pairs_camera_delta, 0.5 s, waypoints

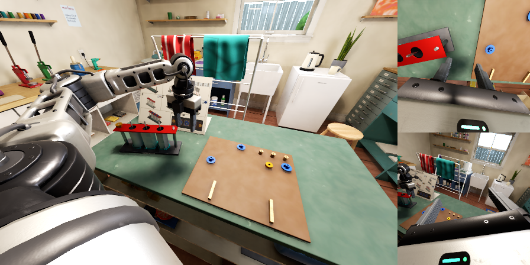R 354 -41 61, -1 -55 83, 91 -34 -22, 110. L -50 -26 515, 0 79 61, 87 30 -38, 55. Base. Head 41 38. Camera 462, 0 -79 -61

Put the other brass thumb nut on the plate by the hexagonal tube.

R: position x=+0 y=+0 z=+0 | L: position x=+184 y=+62 z=-1 rotation rx=-0.1 ry=-0.7 rz=-0.9 | base forward=+0 left=+0 turn_left=+0.0 | head pan=-0.1 tilt=+0.0
